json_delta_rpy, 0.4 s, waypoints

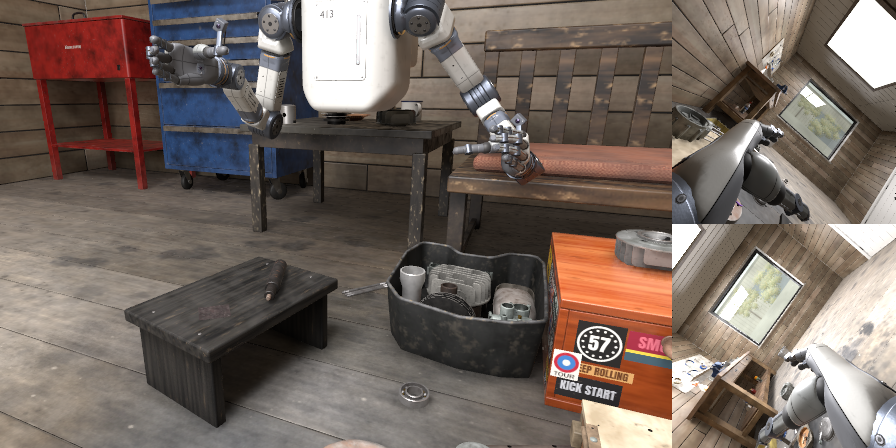R 448 -143 579, 67 74 9, 74 -68 5, 96, tips 15 -12 123, 21 106 124, 4 106 125, -13 107 122, -28 104 102. L 256 344 416, 62 -78 9, -70 -61 -37, 96, tips 15 12 123, 21 -106 124, 4 -106 125, -13 -107 122, -28 -104 102. Camera 1115 432 497, -88 -38 -28, -40 92 0

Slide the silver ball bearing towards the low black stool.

{"right": {"position": {"x": 0.0, "y": 0.1, "z": -10.1}}, "left": {"position": {"x": 0.1, "y": 0.0, "z": -9.9}}}
